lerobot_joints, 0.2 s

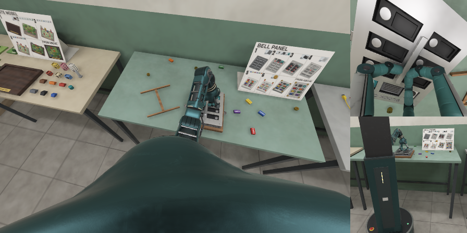R joints 23 37 73 -38 -105 -104, 510 -244 900, 1 6 -100, 36 93 6, 6, tips 0 -22 137, 3 2 135, -7 4 135. Torso joints 696. Base. Head -7 62. Camera 94 -8 1571, 47 -5 -88, -12 -99 0
{"j1.pos": 22.9, "j2.pos": 36.9, "j3.pos": 73.0, "j4.pos": -38.1, "j5.pos": -105.4, "j6.pos": -103.8, "grip.pos": 4, "thumb_x.pos": 0.0, "thumb_y.pos": -22.1, "thumb_z.pos": 136.5, "index_x.pos": 3.2, "index_y.pos": 1.9, "index_z.pos": 135.2, "middle_x.pos": -7.3, "middle_y.pos": 4.2, "middle_z.pos": 134.8, "t1.pos": 695.7, "forward.pos": 0.0, "left.pos": 0.0, "turn_left.pos": 0.0, "pan.pos": -6.7, "tilt.pos": 62.0}

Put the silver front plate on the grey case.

{"j1.pos": 23.0, "j2.pos": 36.6, "j3.pos": 72.5, "j4.pos": -38.0, "j5.pos": -104.7, "j6.pos": -103.2, "grip.pos": 0, "thumb_x.pos": 0.0, "thumb_y.pos": -0.6, "thumb_z.pos": 119.2, "index_x.pos": -10.0, "index_y.pos": -8.8, "index_z.pos": 121.8, "middle_x.pos": 12.1, "middle_y.pos": -6.5, "middle_z.pos": 113.9, "t1.pos": 695.8, "forward.pos": -0.1, "left.pos": 0.0, "turn_left.pos": 0.0, "pan.pos": -6.7, "tilt.pos": 62.0}
